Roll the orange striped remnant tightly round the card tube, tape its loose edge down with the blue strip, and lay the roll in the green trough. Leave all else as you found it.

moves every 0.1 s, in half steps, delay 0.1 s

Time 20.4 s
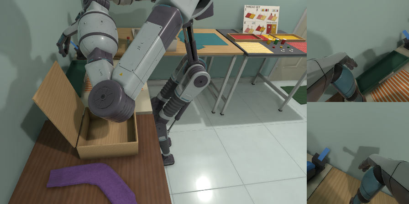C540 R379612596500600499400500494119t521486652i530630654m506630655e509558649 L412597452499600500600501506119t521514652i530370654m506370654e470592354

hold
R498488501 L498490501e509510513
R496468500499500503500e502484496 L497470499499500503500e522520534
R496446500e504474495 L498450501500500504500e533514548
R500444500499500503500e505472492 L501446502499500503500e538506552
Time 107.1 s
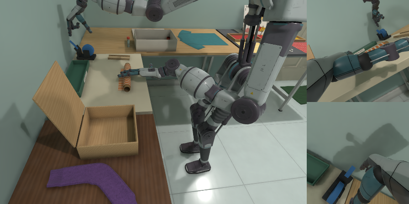C540 R376610556518598502402518491085t521486652i522629653m509555593e504567561 L481657475452588502587547513119t655491550i537323619m506310625e608623390

hold
R500500500
R499500498 L503500501
R499502498 L511500502
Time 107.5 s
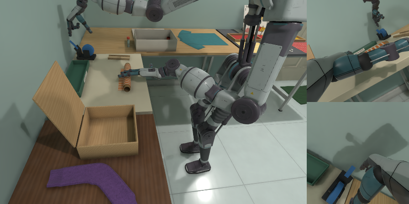C540 R376610556517598502402517491085t521486652i522629653m509555593e504567561 L481657475452588501587547513119t655491550i537323619m506310625e608623390

R497508499 L523502502500502500500
R494514499 L537504502
R493516497 L543508503
R493518497 L530512502
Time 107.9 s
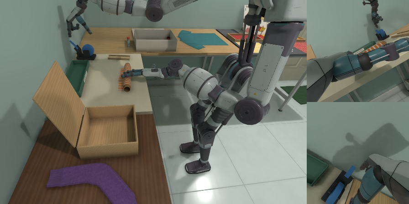C540 R375612556517598502402517491085t521486652i522629653m509555593e503567559 L488658475452588502587547512119t655491550i537323619m506310625e613623389

R494518499 L510518501
R494518499 L482516497e482500497
R496518498 L462510496
R498518497 L449506495499502498500
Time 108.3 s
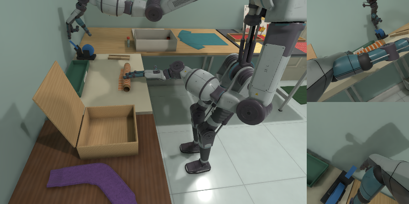C540 R374615556517598502402517491085t521486652i522629653m509555593e503567558 L485660475452588502587548512119t655491550i537322618m506310625e611623389

R500516496 L445506495
R500510493 L442506495
R500506493 L442506495e454498506
R501504490 L442506495e453498504
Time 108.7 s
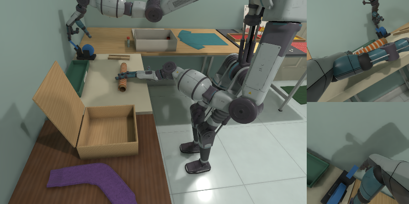C540 R374618554517598502402517491085t521486652i522629653m509555593e503567557 L474661474452588502587547511119t655491550i537321618m506310625e603623391

R500502488 L441506493e454498506
R501502487 L442508492e456496509
R501498490 L442506492e456494509
R501498490 L442504495e456494509
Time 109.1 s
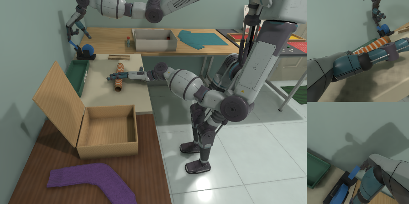C540 R374618552517599502402517491085t521486652i522629653m509555593e503568557 L462662473452588502587547511119t655491550i537322618m506310625e594622392

R501502487 L442506495e454496510
R501500487 L441504493e456494509
R500498488 L441504493e457492511
R500498493 L441504493e455490512
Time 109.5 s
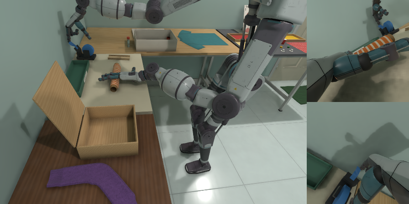C540 R375618550517599502402517491085t521486652i522629653m509555593e503569556 L450663472453588502588547511119t655491550i537322619m506310625e584621395

R501502494 L445506495e457490511
R501500497 L455504496e465492508
L466504496e475494506
L483502496e488498503
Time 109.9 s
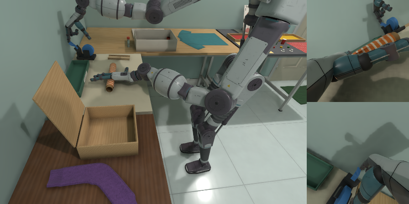C540 R375618549517598502402517491085t521486652i522629653m509555593e503569556 L440663471453588502588547511119t655491550i537322619m506310625e577619397

L494502499e497500502
Le501500502
hold
hold
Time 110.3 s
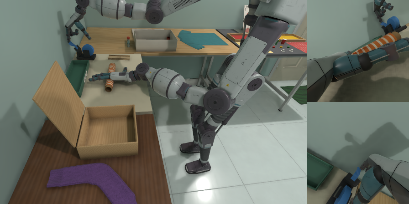C540 R375618549517598502402517491085t521486652i522629653m509555593e503569556 L439663471453588502588547511119t655491550i537323619m506310625e576619397

hold
hold
R497500502
R496500505
R495500508
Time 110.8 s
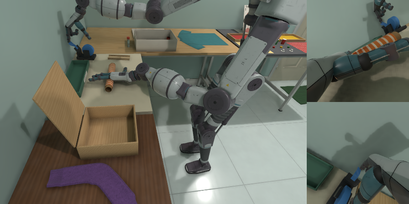C540 R375618549517598502402517491085t521486652i522629653m509555593e503569556 L439663471453588502588547511119t655491550i537323619m506310625e576619397

R495500510
R496500512
R497500514
R499502513
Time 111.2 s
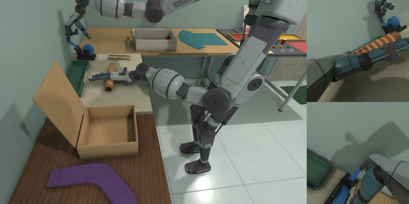C540 R374618551517598502402517491085t521486652i522629653m509555593e503567556 L439663471453588502588547511119t655491550i537323619m506310625e576619397

R498502511
hold
hold
hold
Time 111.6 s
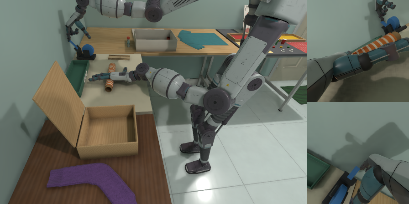C540 R374618553517598502402517491085t521486652i522629653m509555593e502567556 L439663471453588502588547511119t655491550i537323619m506310625e576619397

hold
R501500497
R500500496
R499500491
R499500491
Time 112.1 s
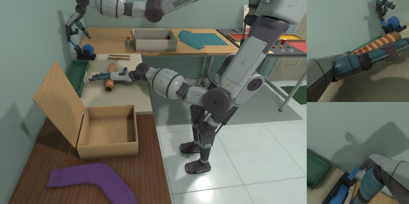C540 R374618552517598502402517491085t521486652i522629653m509555593e502567556 L439663471453588502588547511119t655491550i537323619m506310625e576619397

R501500490
R499500491
R501500490
R499500491
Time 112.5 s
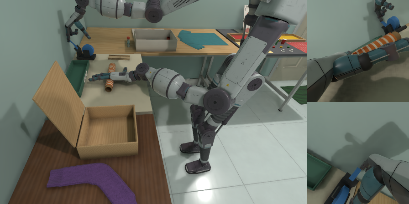C540 R374618550517598502402517491085t521486652i522629653m509555593e502568555 L439663471453588502588547511119t655491550i537323619m506310625e576619397

R500502493
R501500494
hold
R499500498
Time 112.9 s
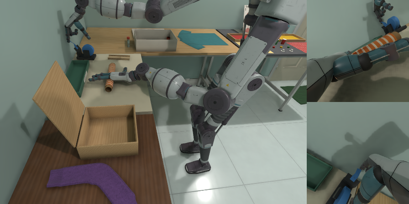C540 R374618549517598502402517491085t521486652i522629653m509555593e503568555 L439663471453588502588547511119t655491550i537323619m506310625e576619397

hold
hold
hold
R500498500
R501496497
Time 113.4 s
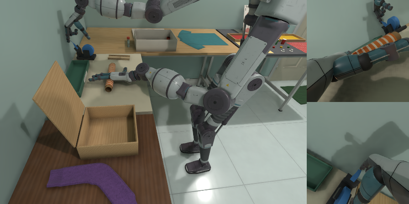C540 R374618549517598502402517491085t521486652i522629653m509555593e503568555 L439663471453588502588547511119t655491550i537323619m506310625e576619397

R501496497
R500498496
hold
hold
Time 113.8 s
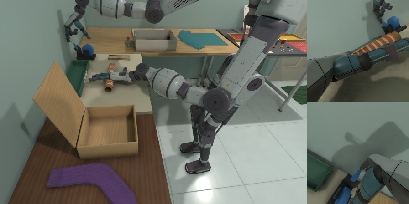C540 R374617548517598502402517491085t521486652i522629653m509555593e503568555 L439663471453588502588547511119t655491550i537323619m506310625e576619397

hold
R501500497t500501500i500499500
Rt500505501i499496501
Rt500508501i499493501
R498500501t500510501i500490501
